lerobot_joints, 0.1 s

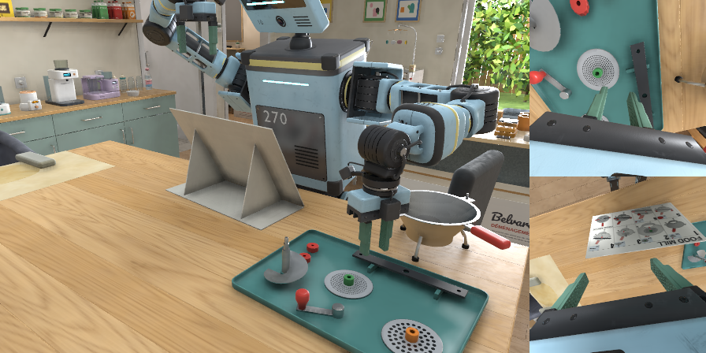R joints 139 33 -79 97 -51 115 -104, 333 -152 442, 0 0 -100, 0 100 0, 110. L joints 107 67 -102 89 92 -85 81, 467 463 88, -1 1 -100, -86 51 1, 36. Torso joints 504. Base. Camera 1164 715 498, -75 -57 -35, -60 80 0
{"right_j1.pos": 139.4, "right_j2.pos": 33.0, "right_j3.pos": -78.9, "right_j4.pos": 96.8, "right_j5.pos": -50.9, "right_j6.pos": 114.9, "right_j7.pos": -104.0, "right_grip.pos": 100, "left_j1.pos": 107.5, "left_j2.pos": 66.9, "left_j3.pos": -102.1, "left_j4.pos": 89.0, "left_j5.pos": 92.4, "left_j6.pos": -84.7, "left_j7.pos": 81.2, "left_grip.pos": 32, "t1.pos": 503.6, "forward.pos": 0.0, "left.pos": 0.0, "turn_left.pos": 0.0}

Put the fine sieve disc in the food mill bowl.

{"right_j1.pos": 139.4, "right_j2.pos": 33.0, "right_j3.pos": -78.8, "right_j4.pos": 96.8, "right_j5.pos": -50.9, "right_j6.pos": 114.9, "right_j7.pos": -104.0, "right_grip.pos": 100, "left_j1.pos": 104.3, "left_j2.pos": 60.6, "left_j3.pos": -101.8, "left_j4.pos": 84.5, "left_j5.pos": 92.2, "left_j6.pos": -81.7, "left_j7.pos": 83.0, "left_grip.pos": 32, "t1.pos": 503.6, "forward.pos": 0.0, "left.pos": -0.1, "turn_left.pos": 0.0}
